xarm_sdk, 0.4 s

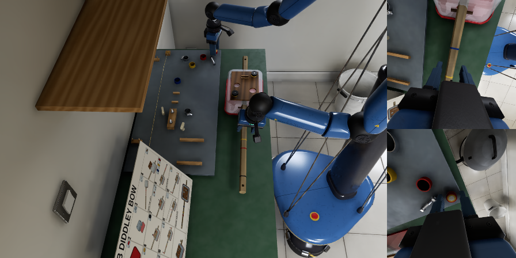R 453 -569 30, 0 0 -100, -49 -87 0, 40. L 440 -18 91, 9 -29 -95, -95 25 -17, 44. Base. Camera 687 723 1142, -4 -60 -80, -98 16 -8
right.set_servo_cartesian([453.1, -569.5, 30.0, 179.9, 0.2, -29.1])
right.set_gripper_position(361)
left.set_servo_cartesian([440.3, -18.1, 91.4, -169.8, -14.9, -107.4])
left.set_gripper_position(400)
base.move(0.0, 0.0, 0.0)

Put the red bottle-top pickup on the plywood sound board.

right.set_servo_cartesian([453.2, -569.0, 26.4, 179.9, 0.1, -29.0])
right.set_gripper_position(198)
left.set_servo_cartesian([440.4, -17.9, 91.3, -169.8, -14.9, -107.4])
base.move(0.0, 0.2, 0.0)
